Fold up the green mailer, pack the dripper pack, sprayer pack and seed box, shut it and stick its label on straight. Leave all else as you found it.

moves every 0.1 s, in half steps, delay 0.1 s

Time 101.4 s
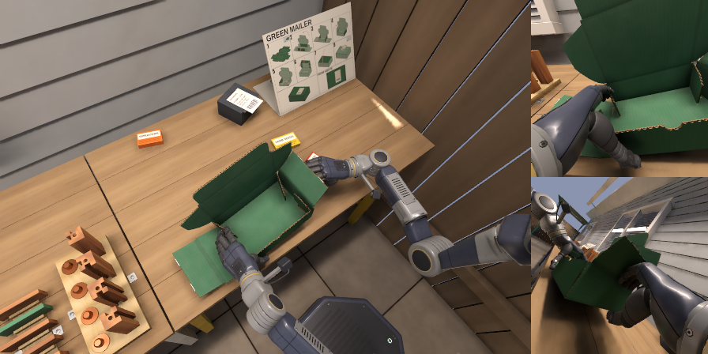C559 R539700361426564479439423483058t515511624i518586625m504583625r487583621l472586610e622692310 L499712321517578560581524446096t517524616i516373611m500386619r487382615l472386595e567695225

R468520474516478459500 Li486516505m519511502
R479520478519478455500i503496500 Lt503499501i488521509m514502500
R487512489520482457500i503500500 Lt501499501i496511505m507494499
R493508492519484460500i501499500 Lt498499500i502505503m498487498
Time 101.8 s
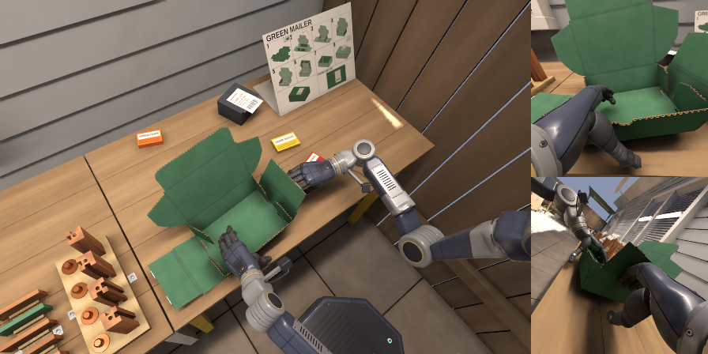C559 R534705357452585478423447465057t515511624i521583626m504582625r487583621l472586610e615689317 L501714322521578559580521443096t519523617i517380615m509401623r487382615l472386595e567695225

R497506495518486467500 Lt497500500i504503502m496485497
R498504496510492481500i499500500m501501501 Li504502501m495488497
Lt498500500i503500501m497492498
Lm498495498
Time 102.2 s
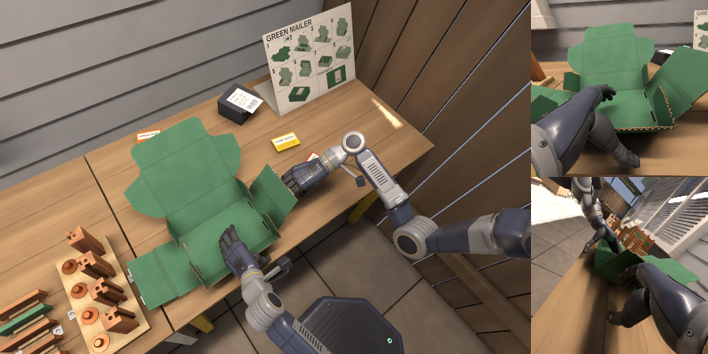C559 R534706357467593482418463456057t515511624i521583626m504583626r487583621l472586610e612686320 L501714322522578559579521443096t516523617i522383617m503385620r487382615l472386595e567695225

hold
Li500501500m500499499
hold
Rm499500500 L502498499i499500500m501500500
Rm499500499
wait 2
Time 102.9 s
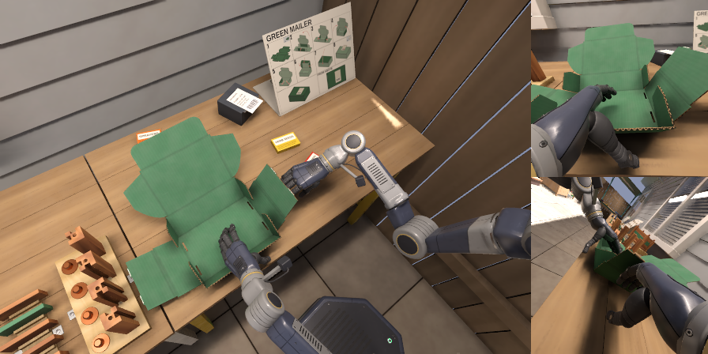C559 R534706357467593482418463456057t515511624i521583626m504583625r487583621l472586610e612686320 L501714322522578559579521443096t515523617i521383618m504382619r487382615l472386595e567695225

R524502514 L507466492
R546504530 L508432486
R554504537 L500420479496498497500
R554504537 L487424473489498492500
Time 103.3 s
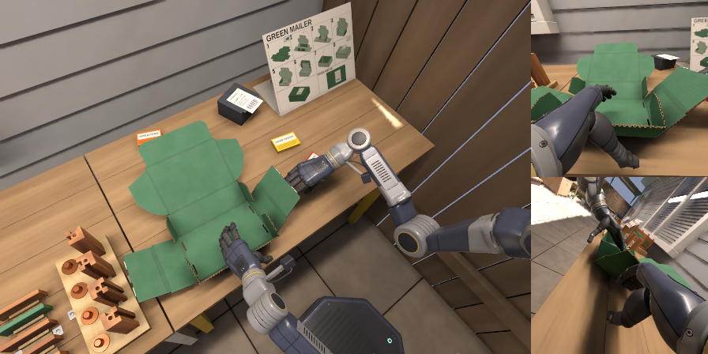C559 R542707362467593482418462456057t515511624i521583626m504583625r487583621l472586610e614687322 L502702319522578558580520443096t515523617i521383618m504382619r487382615l472386595e566695225

R552506537 L459430459479496486500
R550502534 L435438447469494481500e370486521
R553480514 L423440442465492478500
R557456492t500505500i500496499m500496500r500496500l500497500 L427444442466492480500
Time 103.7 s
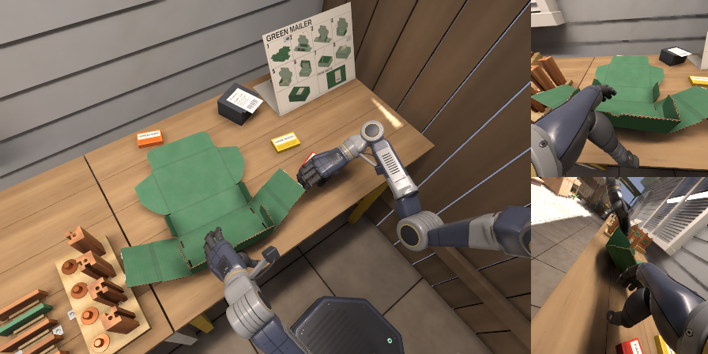C559 R553706369467593482418462456057t515511624i521583626m504583625r487583621l472586610e617687324 L490689309530586542584497445096t515523617i521383618m504382619r487382615l472386595e541692229

R556444476500504500500t500511500i500489499m500489500r500489500l500489500 L457462462479496486500
R545444466500514500500t501508500i500497500m500498500r500495500l500494500 L487484484491498496500
R513456445501540497500t500501500i500499500m500498500r500498500l500500499 L500496496497500499500
R481470424500564496500t500503500i500497500m500496500r500497500l500497500
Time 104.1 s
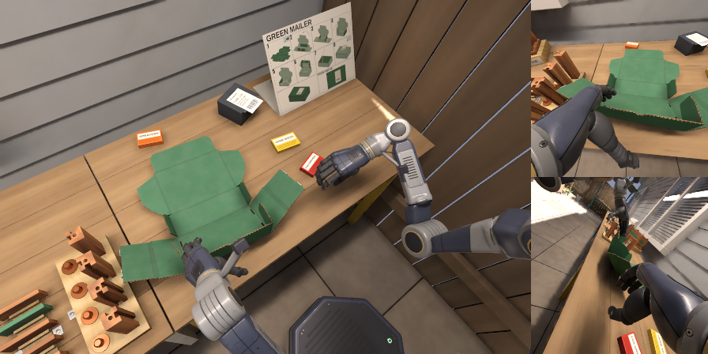C559 R561695361465593488412463469043t515519624i521577625m504578625r487576621l472579609e623691315 L484684304535587534584487448096t515523617i521383618m504382619r487382615l472386595e530688231

R469474414498574496500t501509499i500494500m500496500
R467474415499576498500t500501500i500499500m500499500r500498500l500498500
R467476422502568499500t500503500i500498500m500499500r500499500l501499500
R465480432500558500500t501512497i500493499m500495499
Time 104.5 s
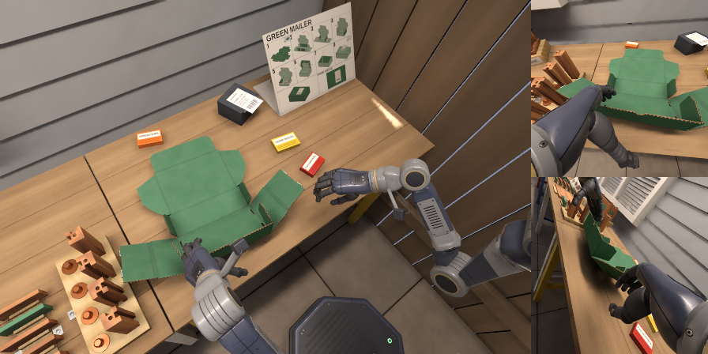C559 R554690344467594507408466520036t515522624i521573625m504574625r487573621l472576609e642695297 L484684303535587534584487448096t515523617i521383618m504382619r487382615l472386595e530687231

R464486438500552500500t500500501i499500500m501500500l500499500
R447500436501544502500t500496501i500501501m500500501
R424514432501536502500i500503501m500501501
R414520431501534502500 L502498499
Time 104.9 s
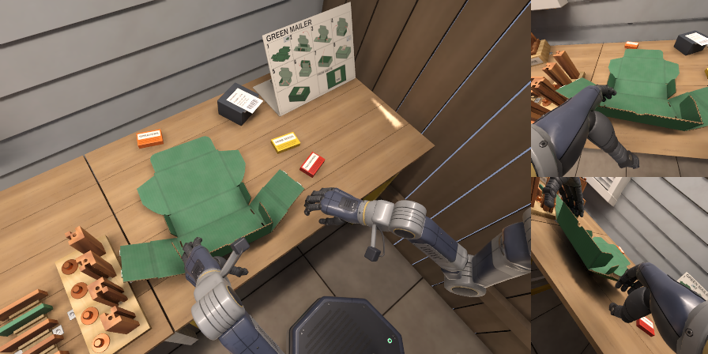C559 R541690330471594518420466549034t515523624i521572626m504573626r487572621l472575609e641695299 L484684304535587534584487448096t515523617i521383618m504382619r487382615l472386595e530687231

R414522431501534502500
R416522430501534502500
R417520431501532502500
R432514442501528502500e414476476
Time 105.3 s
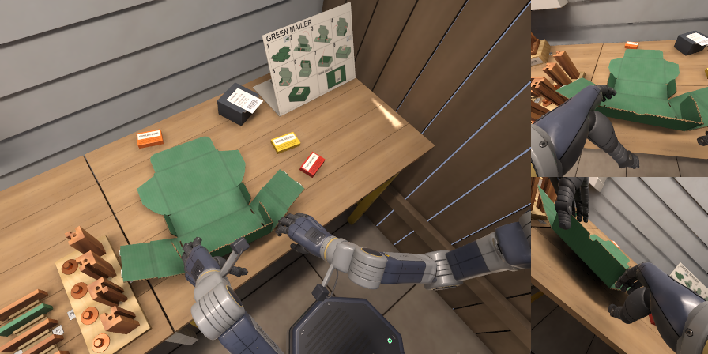C559 R522695315476594525435465567035t515522625i521572626m504572626r487572621l472575609e620692299 L484684303535587534584487448096t515523617i521383618m504382619r487382615l472386595e530687231

R449510457501520502500
R473506476501510502500 L504498500l499499499
hold
R504500500498500501500
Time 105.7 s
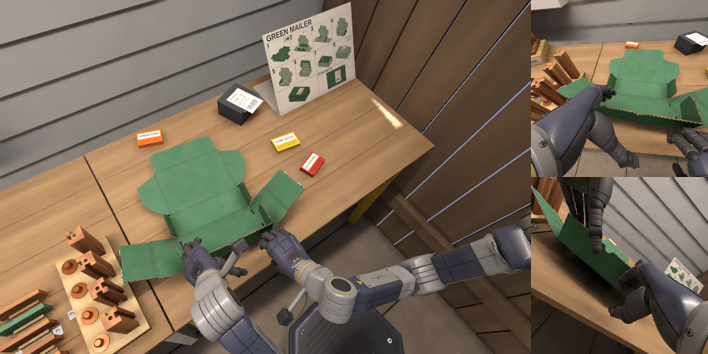C559 R514696309478593529442464573035t515522625i521572626m504572626r487572621l472575609e611689296 L484684303535587534584487448096t515523617i521383618m504382619r487382615l472386595e530687231

Ll500499499
hold
hold
hold
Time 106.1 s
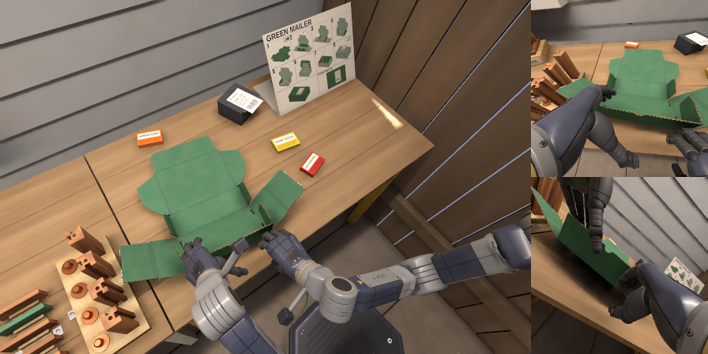C559 R514697309478593528442464573035t515522625i521572626m504572626r487572621l472575609e611689296 L484684303535587534584487448096t515523617i521383618m504382619r487382615l472387596e530687231

R504500503
hold
hold
hold
